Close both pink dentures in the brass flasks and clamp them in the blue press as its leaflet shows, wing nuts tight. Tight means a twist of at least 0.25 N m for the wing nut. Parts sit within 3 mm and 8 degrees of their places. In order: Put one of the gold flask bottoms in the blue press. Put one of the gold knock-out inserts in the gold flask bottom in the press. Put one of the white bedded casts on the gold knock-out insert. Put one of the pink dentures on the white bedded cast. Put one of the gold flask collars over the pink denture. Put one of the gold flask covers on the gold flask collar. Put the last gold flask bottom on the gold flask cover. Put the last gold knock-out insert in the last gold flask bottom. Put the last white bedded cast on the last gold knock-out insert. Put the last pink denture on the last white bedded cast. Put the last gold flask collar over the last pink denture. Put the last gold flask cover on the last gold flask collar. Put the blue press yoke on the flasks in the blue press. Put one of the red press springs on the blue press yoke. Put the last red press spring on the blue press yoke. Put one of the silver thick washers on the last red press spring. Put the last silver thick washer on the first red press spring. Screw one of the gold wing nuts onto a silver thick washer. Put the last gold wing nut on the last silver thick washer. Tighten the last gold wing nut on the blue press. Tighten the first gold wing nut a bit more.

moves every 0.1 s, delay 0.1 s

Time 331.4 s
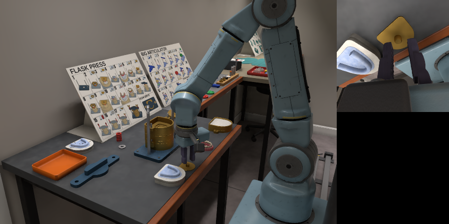C521 R515616452501600500585499553020e564501443

R501509500
R502506501499500501480
R501503501
R500501501500500500500
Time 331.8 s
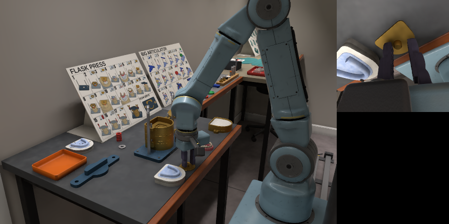C521 R515619452500600500585500553020e561502444

hold
hold
hold
R500499500
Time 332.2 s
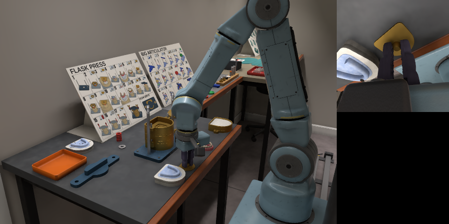C521 R515619452500600500585500553011e561502445

R500493500
R499485501
R497473504
R494463508
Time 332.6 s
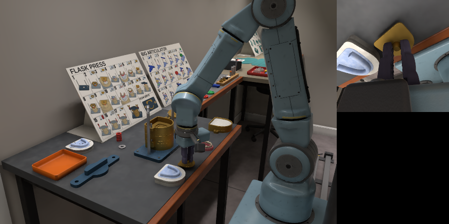C521 R515615453500600500585500553011e564501443

R489454515500501500500
R483452523500502500500
R477457533500502499500
R473468541500502499500
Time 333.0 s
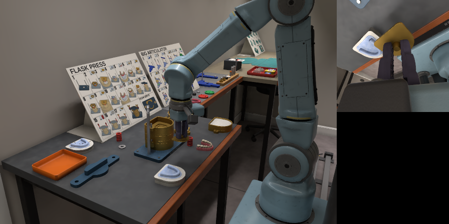C521 R509595460500600500586500551011e573499439

R471484546500502500500
R472497546500502501500
R477512538
R483522528
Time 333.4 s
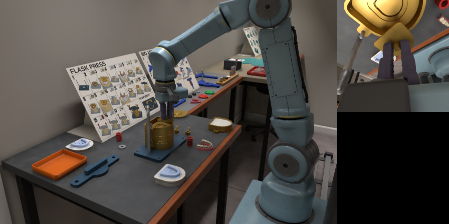C521 R497589479500600499587500549011e564501447

R490522516501501500500
R496517507
R500509501
hold
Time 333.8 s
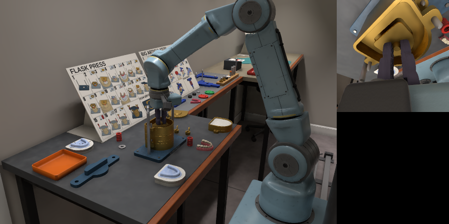C521 R494598485501600500588500548011e556505455

hold
R500500499
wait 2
R500501500
R499503500
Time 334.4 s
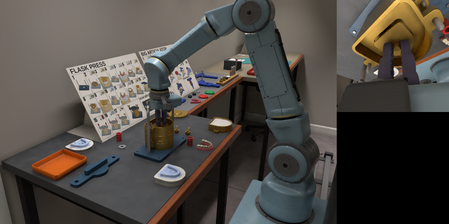C521 R494598485500600500588500548011e556505455

R499505500
R500505500
R500504500
R500504500
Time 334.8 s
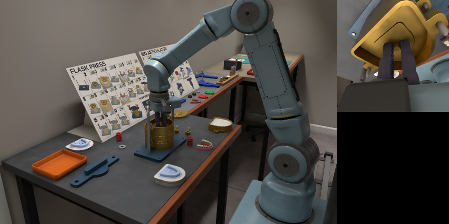C521 R494600485500600500588500548011e555506455

R500504500
R500500500
hold
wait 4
R500500500500501500510
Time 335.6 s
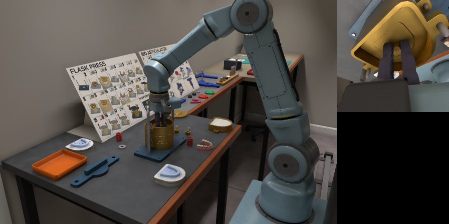C521 R494600485500600500588500548011e555506456

R500500500500501500508
hold
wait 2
R499499500
R499497499
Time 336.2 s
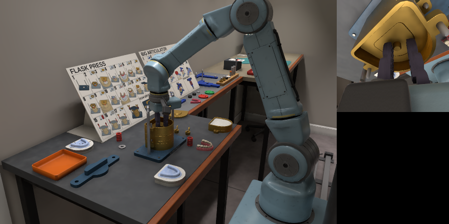C521 R494600485500600500588500548019e555506455

R499492499
R503486495500499500540
R510481485500497500540
R516480472500492500540
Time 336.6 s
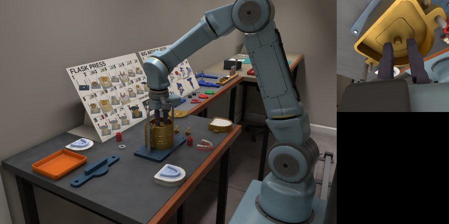C521 R494597484500600500588500548022e557505454

R519484456500486500532
R517492444500480500500
R510504438500477500500
R502516438499477499500
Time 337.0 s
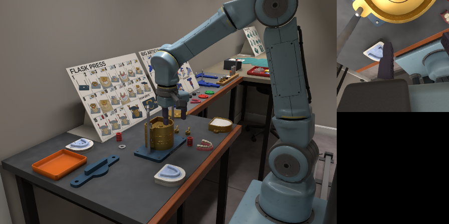C521 R501590466500600500577500564064e568500443

R496525438499477499500
R494530442500480500500
R494533453500487500500
R495531467
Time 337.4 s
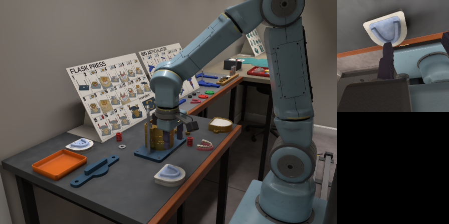C521 R500600440501600501551499586064e565500439

R497526482499499500500
R499518493
R500509499
hold
